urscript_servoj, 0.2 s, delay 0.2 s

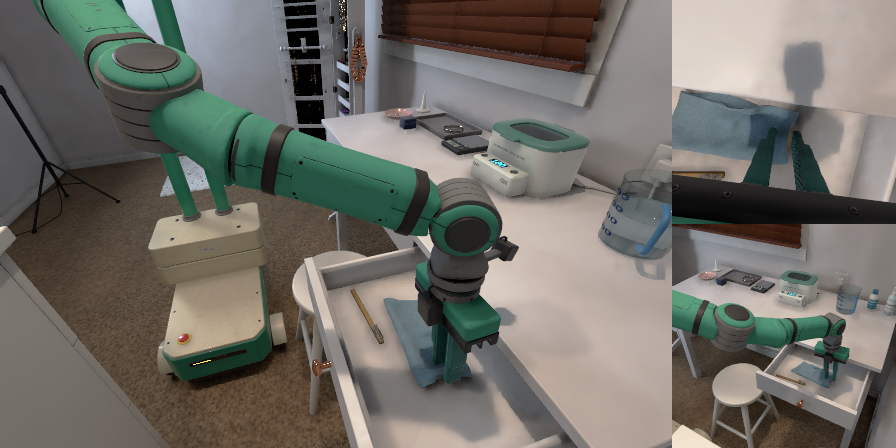R joints -20 68 -93 44 -107 68 -23, 636 502 26, 9 5 -100, 100 0 9, 23. Camera 869 281 505, -80 19 -57, 26 96 -5
servoj([-0.3408, 1.1899, -1.6195, 0.7599, -1.8710, 1.1870, -0.4068])
rq_move(209)

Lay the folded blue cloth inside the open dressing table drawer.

servoj([-0.2569, 1.2470, -1.6217, 0.8874, -1.8609, 1.2538, -0.3775])
rq_move(197)
